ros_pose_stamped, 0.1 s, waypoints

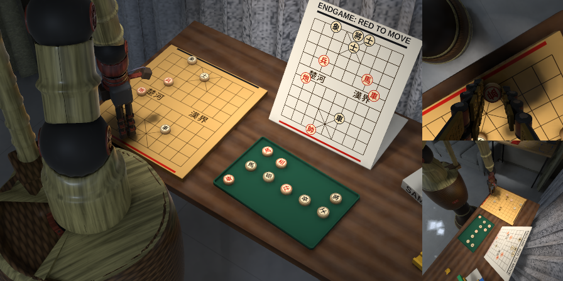R 263 400 62, 0 0 -100, 10 99 0, 27. Base. Camera -164 -852 1449, 32 58 -75, 86 -51 -3
pose: {position: {x: 0.2629, y: 0.4003, z: 0.0624}, orientation: {x: 0.052, y: 0.999, z: 0.000, w: 0.000}}
gripper: {position: 0.0274}
base: {forward: 0.0000, left: 0.0000, turn_left: 0.000}

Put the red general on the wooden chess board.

pose: {position: {x: 0.2634, y: 0.4012, z: 0.0607}, orientation: {x: 0.055, y: 0.999, z: 0.001, w: 0.001}}
gripper: {position: 0.0001}
base: {forward: -0.0002, left: 0.0006, turn_left: 0.000}
